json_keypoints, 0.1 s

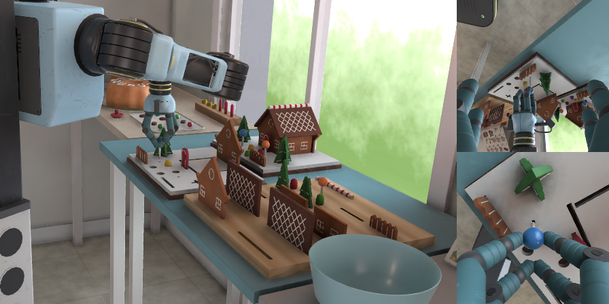R 454 -18 908, 0 0 -100, 50 -87 0, 16, tips 19 -16 130, 19 17 131, -19 6 131, -19 -5 131. L 414 221 1056, 15 -51 -85, 97 25 2, 112, tips 19 66 131, 19 -66 131, -19 -66 131, -19 66 131. Base. Camera -769 -978 1352, 82 49 -29, 53 -85 6
{"right": {"points": [453.7, -17.8, 1028.4, 444.7, -2.4, 908.4, 462.7, -34.0, 908.5], "thumb": [18.6, -15.7, 130.5], "index": [18.6, 16.8, 130.7], "middle": [-18.6, 6.4, 131.3], "ring": [-18.6, -4.5, 131.4]}, "left": {"points": [395.6, 281.7, 1158.0, 477.9, 237.2, 1058.1, 350.5, 203.9, 1054.8], "thumb": [18.6, 66.1, 131.0], "index": [18.6, -66.1, 131.0], "middle": [-18.6, -66.1, 131.0], "ring": [-18.6, 66.1, 131.0]}, "base": [0.0, 0.0, 0.000]}

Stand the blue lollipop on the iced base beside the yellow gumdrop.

{"right": {"points": [453.9, -19.6, 1027.9, 448.6, -10.5, 907.9, 459.3, -29.3, 907.9], "thumb": [18.6, -9.0, 128.2], "index": [18.6, 5.2, 126.3], "middle": [-18.6, -8.4, 124.3], "ring": [-18.6, 10.1, 124.3]}, "left": {"points": [395.7, 281.4, 1158.1, 478.0, 237.0, 1058.1, 350.6, 203.7, 1054.9]}, "base": [0.1, 0.1, 0.000]}
